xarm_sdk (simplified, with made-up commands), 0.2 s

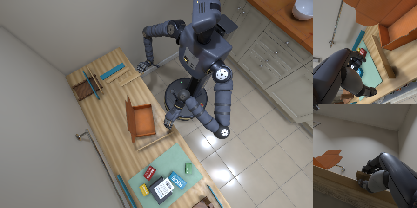R 370 -306 803, 88 48 0, 0 0 100, 10, tips 15 34 125, 21 59 126, 4 59 126, -12 62 121, -27 61 110. L 446 247 996, 8 42 -90, -100 4 -7, 75, tips 15 -2 125, 21 -91 125, 4 -92 125, -13 -92 122, -27 -92 108. Base. Camera 610 376 1995, -14 -28 -95, -82 58 -5
right.set_servo_cartesian([369.6, -305.8, 802.8, 90.2, 0.0, 118.7])
right.set_gripper_position(85)
right.move_thumb(15.2, 34.3, 124.7)
right.move_index(21.0, 58.7, 125.9)
right.move_middle(4.2, 59.2, 125.7)
right.move_ring(-12.4, 61.7, 121.3)
right.move_little(-27.2, 61.3, 109.6)
left.set_servo_cartesian([446.2, 247.1, 996.3, -175.4, 24.9, -90.4])
left.set_gripper_position(664)
left.move_thumb(15.1, -1.7, 124.7)
left.move_index(21.3, -91.3, 125.3)
left.move_middle(4.1, -92.0, 125.5)
left.move_ring(-12.6, -92.3, 121.8)
left.move_little(-27.3, -92.5, 108.0)
base.move(0.0, 0.0, 0.0)

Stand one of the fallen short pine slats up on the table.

right.set_servo_cartesian([369.6, -305.8, 802.7, 90.2, 0.0, 118.7])
right.set_gripper_position(0)
right.move_thumb(15.2, 39.3, 124.7)
right.move_index(21.0, 57.7, 125.9)
right.move_middle(4.2, 53.2, 125.7)
right.move_ring(-12.4, 57.7, 121.3)
right.move_little(-27.2, 55.3, 109.6)
left.set_gripper_position(668)
left.move_thumb(15.2, -1.5, 124.6)
left.move_index(21.3, -91.5, 125.3)
left.move_middle(3.9, -92.4, 125.5)
left.move_ring(-12.6, -91.9, 121.8)
left.move_little(-27.4, -93.9, 107.1)
